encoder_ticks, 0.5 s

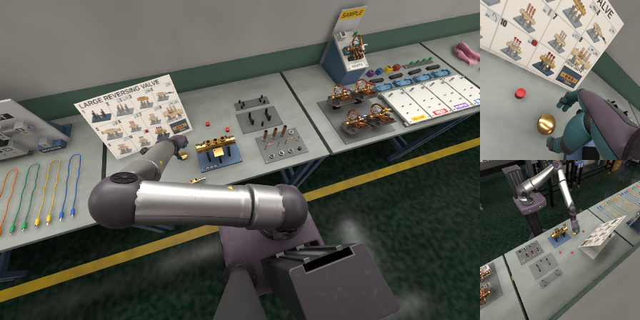R joints -75 69 -47 97 51 13 17, 517 289 55, -2 -4 -100, 99 -13 -2, 60, tips 15 9 124, 24 84 125, 6 85 125, -10 40 66, -22 39 59. Torso joints 813. Base. Camera 2 137 822, 44 -14 -89, -30 -95 0
1197,2830,1508,3146,2629,2192,2242,60,15,9,124,24,84,125,6,85,125,-10,40,66,-22,39,59,813,0,0,2048

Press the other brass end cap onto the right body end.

1193,2862,1521,3145,2659,2146,2276,60,15,9,124,24,84,125,6,84,125,-10,40,65,-21,39,59,813,0,0,2048
